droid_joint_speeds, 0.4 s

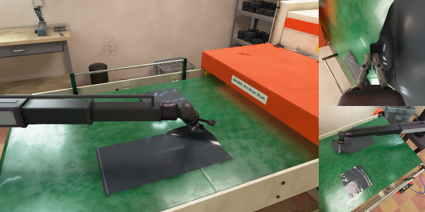R joints 21 236 249 39 -68 17, 1063 -258 889, 56 42 -72, -49 -54 -69, 2. Torso joints 529. Camera 567 -1059 1530, 31 81 -51, 93 -36 0

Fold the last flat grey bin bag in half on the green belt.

[0.07, -0.018, -0.018, 0.06, 0.02, -0.08, 1.00, 0.000]
